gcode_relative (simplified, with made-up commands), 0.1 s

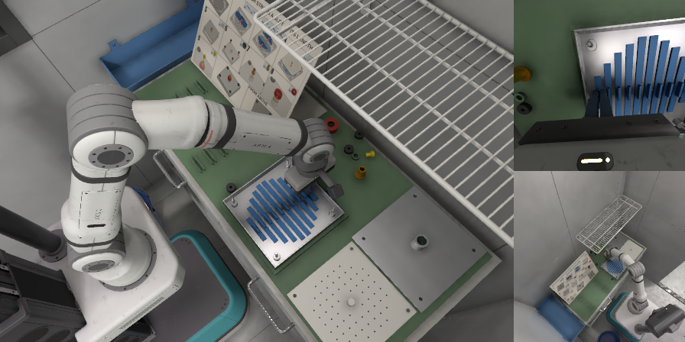R 528 -171 34, 0 1 -100, -100 0 0, 3. Base. Camera 262 -434 868, 21 41 -89, 80 -60 -9

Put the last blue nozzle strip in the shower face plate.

G91 G1 X0.0 Y0.0 Z0.0 A0.0 B0.0 C0.0 S17.8
